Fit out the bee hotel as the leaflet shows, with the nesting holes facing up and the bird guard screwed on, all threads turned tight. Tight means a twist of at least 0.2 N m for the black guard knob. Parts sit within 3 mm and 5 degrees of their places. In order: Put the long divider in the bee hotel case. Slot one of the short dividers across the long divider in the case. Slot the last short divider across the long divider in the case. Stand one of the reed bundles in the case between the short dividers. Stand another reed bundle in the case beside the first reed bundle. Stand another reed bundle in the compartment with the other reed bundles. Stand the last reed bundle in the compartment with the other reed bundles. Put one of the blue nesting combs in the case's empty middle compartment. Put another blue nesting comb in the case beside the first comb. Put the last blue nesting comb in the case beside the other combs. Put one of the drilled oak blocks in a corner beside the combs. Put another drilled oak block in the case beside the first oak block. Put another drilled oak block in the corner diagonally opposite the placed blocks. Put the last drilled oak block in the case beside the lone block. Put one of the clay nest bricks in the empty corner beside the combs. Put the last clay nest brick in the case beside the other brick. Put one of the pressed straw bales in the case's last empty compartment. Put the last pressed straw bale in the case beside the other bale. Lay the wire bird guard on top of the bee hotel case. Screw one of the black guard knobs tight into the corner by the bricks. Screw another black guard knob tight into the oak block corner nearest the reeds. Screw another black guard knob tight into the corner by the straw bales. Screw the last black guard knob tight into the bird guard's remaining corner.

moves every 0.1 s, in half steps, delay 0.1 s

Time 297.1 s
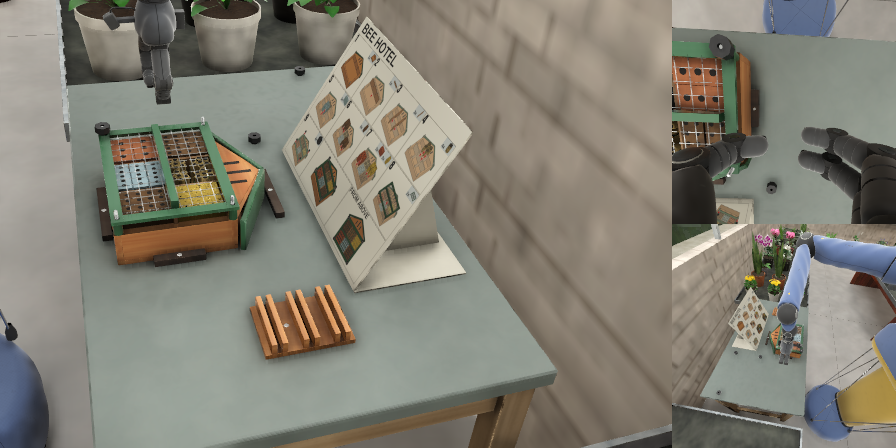C537 R429659561499600501462499593036t500470659i515529660m485528660e456534463

R559512585502412498500e510482584
R559512585502414500500e507486578
R560512587502412500500
R559514585502412498500
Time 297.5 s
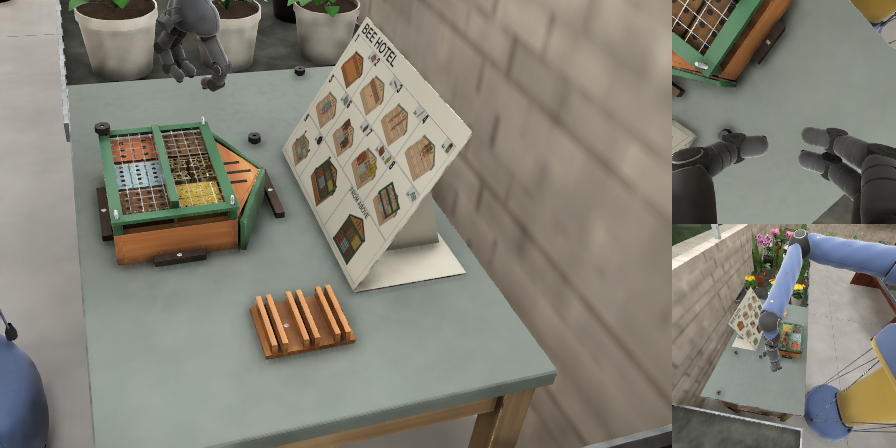C537 R442663580499600501414498551036t500470659i515529660m485528660e459529482

R559512585502412498500
R560512587502410498500
R560512587503412497500e491484602
R559512585503412497500e486480603
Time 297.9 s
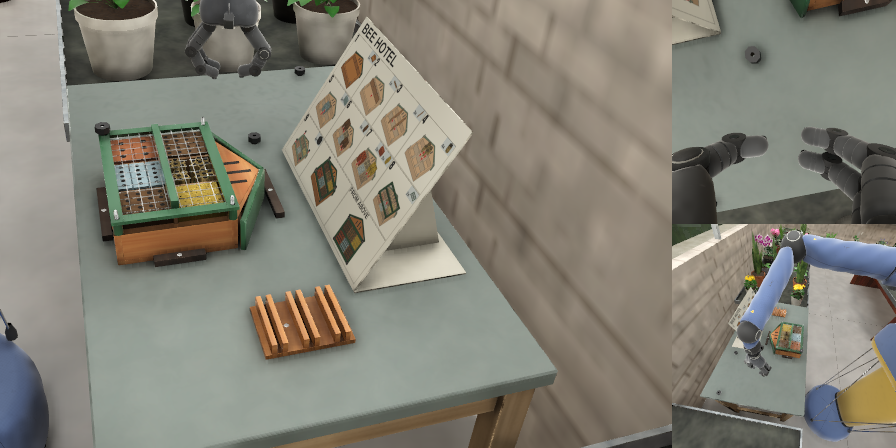C537 R456667599498600499401498486036t500470659i515529660m485528660e458527503

R559510585503412497500
R560510587503412495500
R562514587501412496500
R562514589502416498500
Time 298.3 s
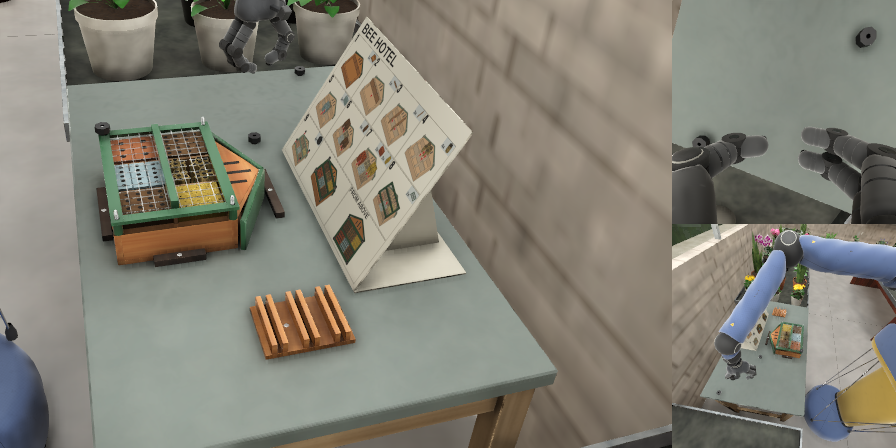C537 R469670617498600500430499428036t500470659i515529660m485528660e454523526

R563514593503426497500e458538607
R560516589503438497500e456572598
R554518578501454496500e448588591
R545520566501468496500e442588590
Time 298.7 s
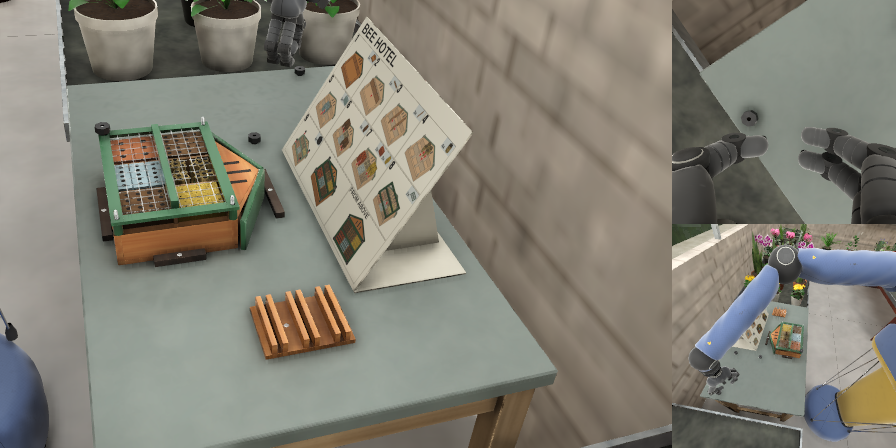C537 R483674637498600500479500402036t500470659i515529660m485528660e445530549

R527520541501484496500e453570567
R511524520e463552545
R501516504502500498500
R498504500
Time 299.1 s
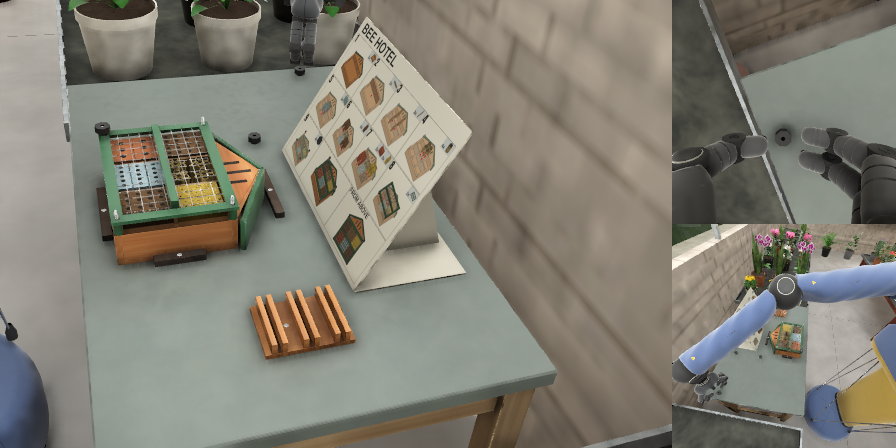C537 R490679647499600500494500400036t500470659i515529660m485528660e436543563

hold
R496498499500500498500
hold
R496498499t500503500i500497500m500497500
